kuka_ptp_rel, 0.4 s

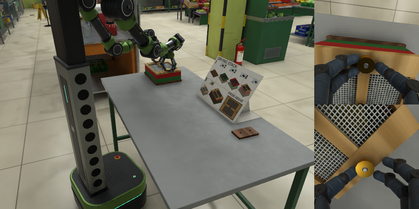R joints -22 39 55 39 -103 81, 606 57 112, 1 0 -100, 59 -80 1, 32, tips 0 -23 144, 12 35 148, -12 18 146. L joints 9 23 81 15 -67 157, 668 286 112, 0 0 -100, 97 -23 0, 25, tips 0 23 144, 12 -20 146, -12 -18 146. Torso joints 695. Base. Camera -496 -1351 746, 51 72 -46, 81 -58 -1

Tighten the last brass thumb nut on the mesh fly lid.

R: PTP_REL {A1 -0.31, A2 -9.51, A3 16.27, A4 -3.17, A5 20.28, A6 35.77}
R: GRIP(6.4)
R: SET_thumb({thumb_x 0.0, thumb_y 6.0, thumb_z -2.1})
R: SET_index({index_x 0.0, index_y -4.0, index_z -1.1})
R: SET_middle({middle_x 0.0, middle_y -5.0, middle_z -1.6})
L: PTP_REL {A1 3.54, A2 5.50, A3 -8.73, A4 21.15, A5 -16.45, A6 -41.29}
L: GRIP(4.9)
L: SET_thumb({thumb_x 0.0, thumb_y -8.0, thumb_z -2.9})
L: SET_index({index_x 0.0, index_y 8.0, index_z -2.4})
L: SET_middle({middle_x 0.0, middle_y 6.6, middle_z -1.8})
SET_base({forward -0.2, left -0.1, turn_left 0.05})
